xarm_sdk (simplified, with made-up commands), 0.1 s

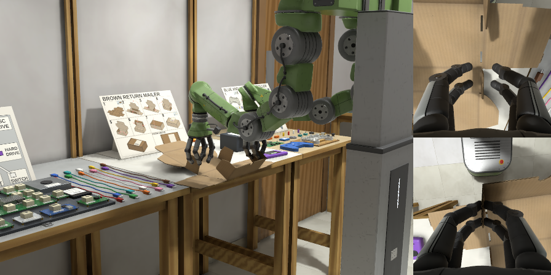R 435 -94 55, -20 5 -98, 4 100 4, 0, tips 18 -4 146, 18 8 146, -18 8 145, -18 -4 145. L 531 132 61, 0 0 -100, -7 100 0, 35, tips 18 25 146, 18 -25 147, -18 -26 146, -18 25 146. Base. Camera -755 1527 500, 66 -73 -18, -74 -67 0
right.set_servo_cartesian([434.6, -94.5, 55.3, 177.7, -11.5, 178.3])
right.set_gripper_position(0)
right.move_thumb(18.3, -3.7, 146.2)
right.move_index(18.4, 8.2, 146.0)
right.move_middle(-18.4, 7.8, 144.9)
right.move_ring(-18.4, -4.2, 145.2)
left.set_servo_cartesian([530.9, 132.1, 61.0, -179.8, 0.0, -176.0])
left.set_gripper_position(235)
left.move_thumb(18.5, 25.3, 146.3)
left.move_index(18.4, -25.5, 146.8)
left.move_middle(-18.4, -25.5, 146.1)
left.move_ring(-18.4, 25.3, 146.2)
base.move(0.0, 0.0, 0.0)

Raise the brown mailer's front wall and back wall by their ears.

right.set_servo_cartesian([434.6, -94.6, 54.5, 177.9, -11.9, 178.3])
right.set_gripper_position(3)
right.move_thumb(18.3, 26.6, 125.0)
right.move_index(18.4, -34.8, 112.0)
right.move_middle(-18.4, -31.3, 115.2)
right.move_ring(-18.4, 33.9, 115.1)
left.set_servo_cartesian([530.8, 131.8, 60.9, -179.8, 0.0, -176.0])
left.set_gripper_position(232)
left.move_thumb(18.5, 25.4, 146.3)
left.move_index(18.4, -25.1, 146.7)
left.move_middle(-18.4, -21.1, 146.6)
left.move_ring(-18.4, 20.8, 146.7)
base.move(0.0, 0.2, 0.0)
